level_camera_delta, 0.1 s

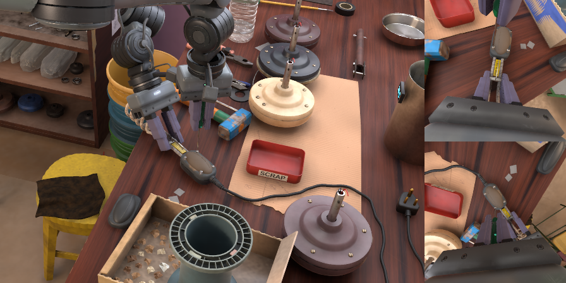R 38 668 809, 0 100 0, -96 0 -28, 13. L -18 761 847, 44 77 -47, -74 0 -68, 25. Camera 782, 6 66 75, 100 -9 0

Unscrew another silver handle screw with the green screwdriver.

R500502500500540500488 L500500500500500500475
